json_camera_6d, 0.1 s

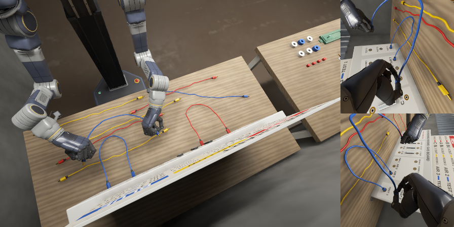R -342 185 631, 3 92 40, 99 -9 14, 2, tips 20 35 107, 18 60 109, 6 45 62, -10 43 56, -22 42 51. L -61 95 747, 40 78 48, 80 -55 23, 3, tips 17 -33 107, 19 -57 109, 7 -45 62, -10 -43 56, -22 -42 51. Base. Camera 868, 9 -30 -95
{"right": {"position": [-0.342, 0.185, 0.631], "rotation": [-0.165, -0.388, 0.907, 0.986, -0.089, 0.141], "gripper": 0.002, "thumb": [0.020, 0.035, 0.107], "index": [0.018, 0.060, 0.109], "middle": [0.006, 0.045, 0.062], "ring": [-0.010, 0.043, 0.056], "little": [-0.022, 0.042, 0.051]}, "left": {"position": [-0.061, 0.095, 0.747], "rotation": [-0.443, -0.290, 0.848, 0.801, -0.552, 0.229], "gripper": 0.003, "thumb": [0.017, -0.033, 0.107], "index": [0.019, -0.057, 0.109], "middle": [0.007, -0.045, 0.062], "ring": [-0.010, -0.043, 0.056], "little": [-0.022, -0.042, 0.051]}, "base": [0.000, 0.000, 0.000]}

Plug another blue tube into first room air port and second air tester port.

{"right": {"position": [-0.313, 0.215, 0.634], "rotation": [-0.252, -0.369, 0.895, 0.956, -0.236, 0.172], "gripper": 0.000, "thumb": [0.021, 0.061, 0.087], "index": [0.024, 0.033, 0.088], "middle": [0.006, 0.045, 0.062], "ring": [-0.010, 0.042, 0.056], "little": [-0.021, 0.041, 0.051]}, "left": {"position": [-0.071, 0.140, 0.753], "rotation": [-0.376, -0.319, 0.870, 0.869, -0.447, 0.212], "gripper": 0.000, "thumb": [0.019, -0.055, 0.092], "index": [0.023, -0.036, 0.093], "middle": [0.007, -0.045, 0.062], "ring": [-0.010, -0.043, 0.056], "little": [-0.021, -0.042, 0.051]}, "base": [0.000, 0.000, 0.000]}
